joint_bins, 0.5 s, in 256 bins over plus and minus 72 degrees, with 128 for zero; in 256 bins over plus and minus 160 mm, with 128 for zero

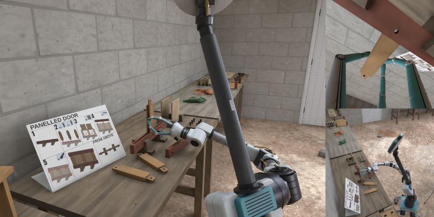R joints 94 47 -53 95 -135 7 117, 897 -55 988, 78 58 24, -59 80 -2, 35, tips 0 -37 198, 2 17 194, -5 17 195. Torso joints 56. Base. Camera -297 533 1439, 84 -47 -28, -49 -87 0

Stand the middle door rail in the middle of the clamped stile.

128 128 129 128 128 128 127 29 128 124 130 129 133 130 126 132 130 128 128 128 128
